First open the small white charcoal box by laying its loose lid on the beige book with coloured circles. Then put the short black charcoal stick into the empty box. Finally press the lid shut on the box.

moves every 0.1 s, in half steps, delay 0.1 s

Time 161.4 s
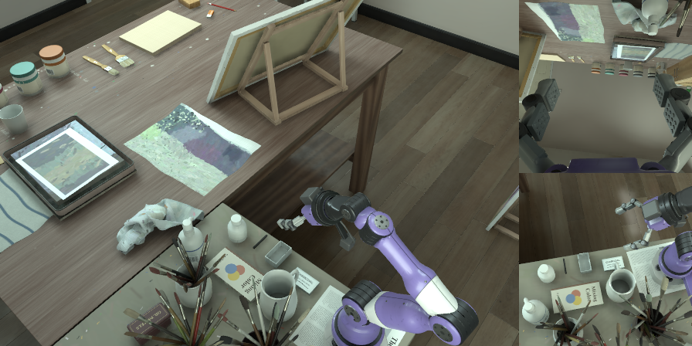C546 R513706418451567556434514426082

hold
R500514502494504499500
R499534506483512498500
R500554510472518494500
R504568511464524493500
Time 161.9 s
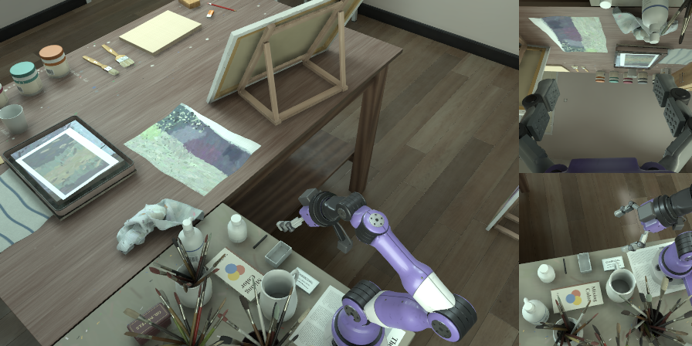C546 R513713419457575551429506430082

R508574510460528494500
R508572510458530495500
R510568506460530494500
R511566504460532494500
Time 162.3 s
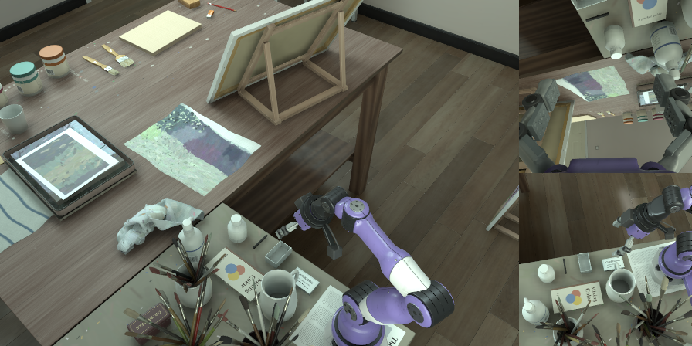C546 R515729421471590533415491449082

R513564503460532496500
R513560503462532496500
R513556501462534496500
R514554499463534498500
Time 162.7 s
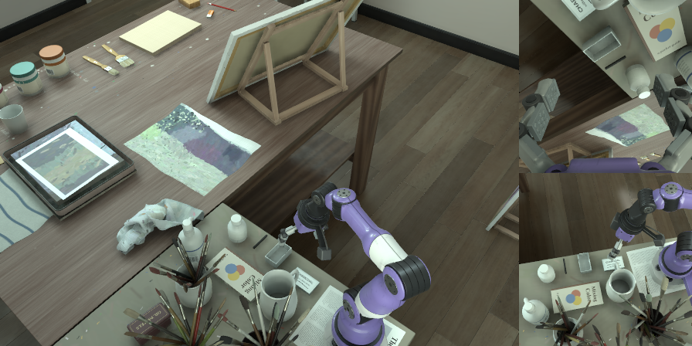C546 R517743422479597511404482477082

R514552499463534500500
R512552499463534500500
R510550498463534498500
R510546498465534499500
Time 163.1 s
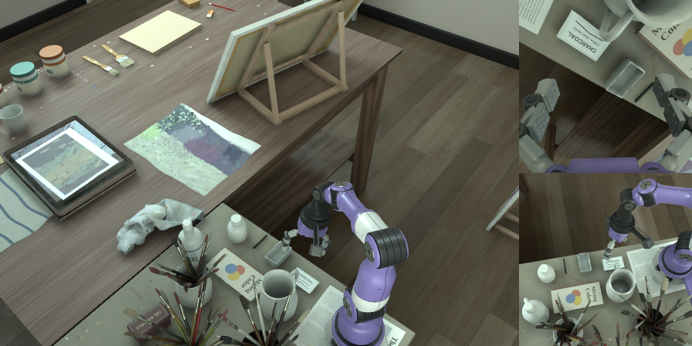C546 R520755421480597487402481508082

R510546498465534499500
R510546498464534502500
R508546498464536502500
R506544499465536501500
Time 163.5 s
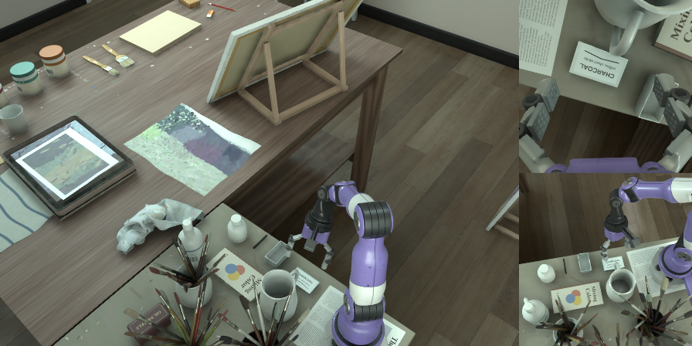C546 R522765421473590467409487539082

R506544499466534503500
R504542499468534503500
R504536499474528504500
R502526500480520502500
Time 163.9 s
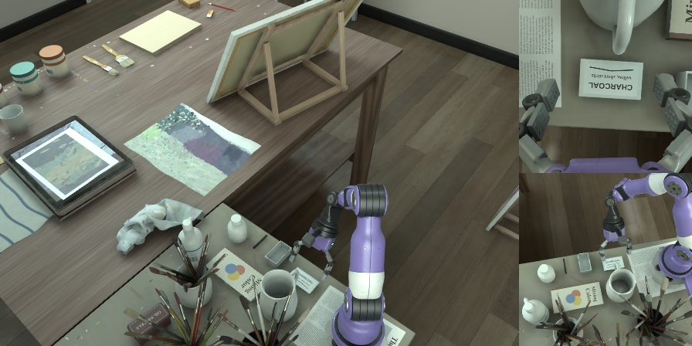C546 R523774420460579454422497562082

R500514500488512501500
hold
hold
R500502500
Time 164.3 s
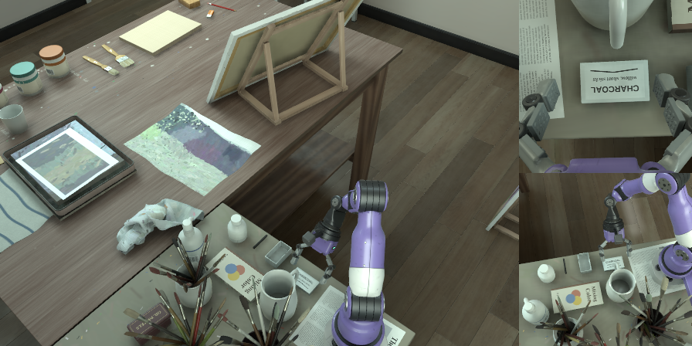C546 R523776420458577452425501566082

R497514505
R492526510
R491530506
R492528500
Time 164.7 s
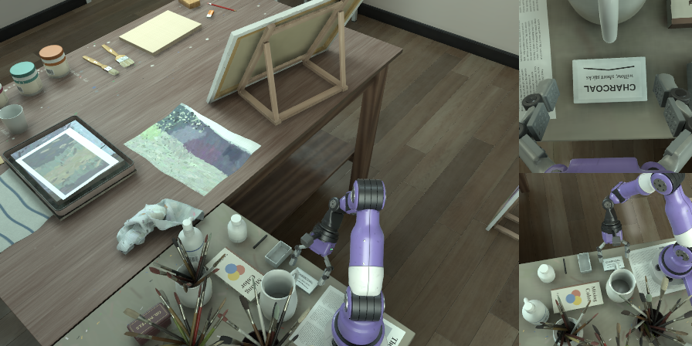C546 R522781422458577452425501566082

R493526495
R494522493
hold
hold
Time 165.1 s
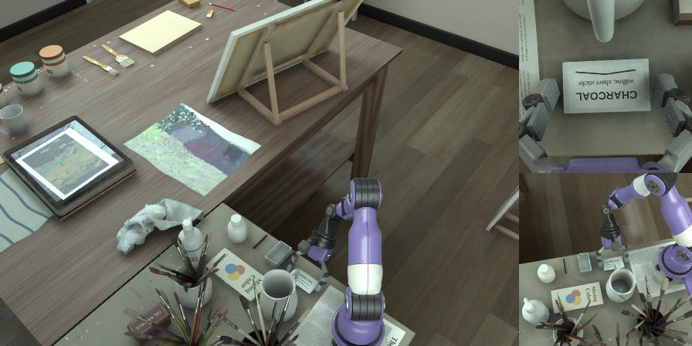C546 R521785421458577452425501566082

R500500500
R500500500500500500491
hold
hold
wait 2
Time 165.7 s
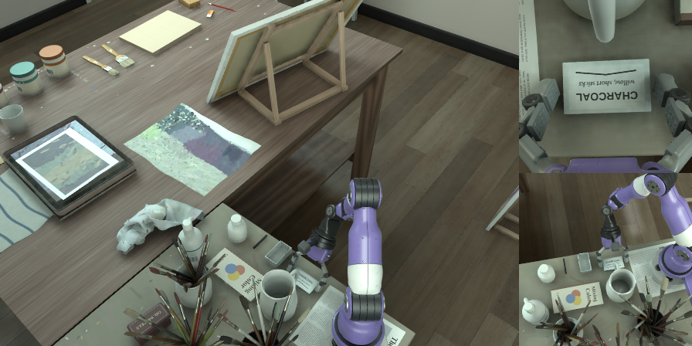C546 R521785421458577452425500566079

hold
R500500500500500500497
hold
hold
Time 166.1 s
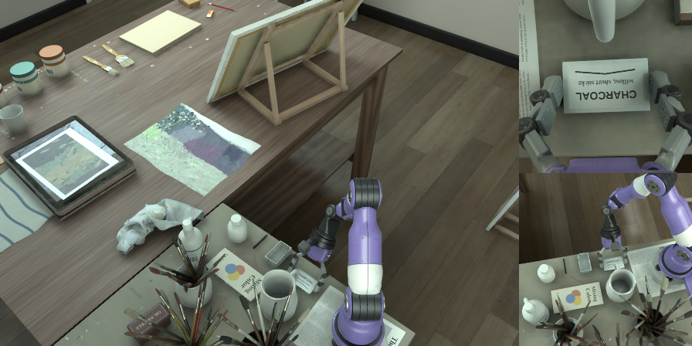C546 R521785421458577452425500566074

R502480510
R501458522
R486442538500502500500
R467436548
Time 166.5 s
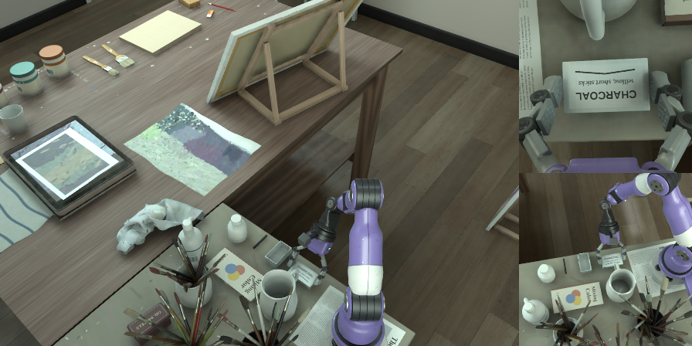C546 R520777426458577452426500567074

R439452538500508502500
R412476521500516502500
R400500503498518502500
R399518489498518502500
